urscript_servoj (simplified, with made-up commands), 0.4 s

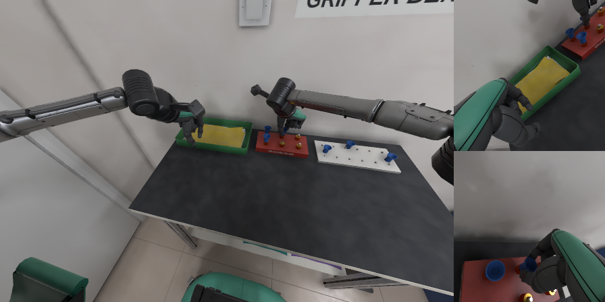R joints 102 13 -101 67 -123 82 -84, 666 -64 57, 0 -1 -100, 82 -58 0, 2, tips 16 35 124, 16 59 125, 6 45 62, -10 43 56, -22 42 51. L joints 101 74 -87 128 63 -68 53, 492 217 129, 0 0 -100, -99 12 0, 12, tips 15 -27 124, 15 -66 126, 6 -43 74, -10 -40 66, -21 -39 60. Torso joints 182. Base. Head 14 35. Camera 171 22 446, 66 20 -73, 24 -97 -5
right: servoj([1.7767, 0.2244, -1.7698, 1.1724, -2.1474, 1.4237, -1.4744])
right: rq_move(249)
right: set_thumb([0.016, 0.035, 0.124])
right: set_index([0.016, 0.059, 0.125])
right: set_middle([0.006, 0.045, 0.062])
right: set_ring([-0.010, 0.043, 0.056])
right: set_little([-0.022, 0.042, 0.051])
left: servoj([1.7615, 1.2911, -1.5230, 2.2412, 1.0915, -1.1806, 0.9199])
left: rq_move(222)
left: set_thumb([0.015, -0.027, 0.124])
left: set_index([0.015, -0.066, 0.126])
left: set_middle([0.006, -0.043, 0.074])
left: set_ring([-0.010, -0.040, 0.066])
left: set_little([-0.021, -0.039, 0.060])
set_torso([0.182])
set_base([0.000, 0.000, 0.0000])
set_head([0.2481, 0.6192])

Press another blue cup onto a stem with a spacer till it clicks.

right: servoj([1.7653, 0.2164, -1.7750, 1.1558, -2.1488, 1.4128, -1.4773])
right: rq_move(255)
right: set_thumb([0.020, 0.062, 0.113])
right: set_index([0.020, 0.033, 0.113])
right: set_little([-0.021, 0.041, 0.051])
left: servoj([1.7616, 1.2877, -1.5228, 2.2365, 1.0929, -1.1809, 0.9182])
left: set_thumb([0.015, -0.028, 0.124])
left: set_index([0.015, -0.067, 0.125])
left: set_ring([-0.010, -0.040, 0.065])
set_base([0.000, 0.000, 0.0001])
